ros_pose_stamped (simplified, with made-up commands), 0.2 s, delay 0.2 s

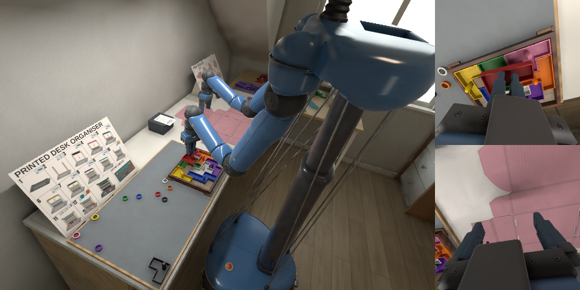R 551 -352 139, 0 0 -100, 0 -100 0, 94. L 455 8 103, 0 0 -100, -50 -87 0, 13. Base. Camera 51 830 869, 24 -75 -61, -91 -39 12
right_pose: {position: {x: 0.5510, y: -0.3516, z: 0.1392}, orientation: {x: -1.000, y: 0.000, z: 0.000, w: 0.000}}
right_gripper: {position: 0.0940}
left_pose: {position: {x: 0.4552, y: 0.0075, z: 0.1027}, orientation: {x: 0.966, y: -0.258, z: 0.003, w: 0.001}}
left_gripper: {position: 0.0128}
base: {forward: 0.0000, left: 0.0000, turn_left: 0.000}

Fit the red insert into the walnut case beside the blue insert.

right_pose: {position: {x: 0.5509, y: -0.3515, z: 0.1393}, orientation: {x: -1.000, y: 0.000, z: 0.000, w: 0.000}}
left_pose: {position: {x: 0.4150, y: 0.0460, z: 0.1027}, orientation: {x: 1.000, y: 0.014, z: 0.000, w: -0.001}}
left_gripper: {position: 0.0000}
base: {forward: 0.0000, left: -0.0001, turn_left: 0.000}
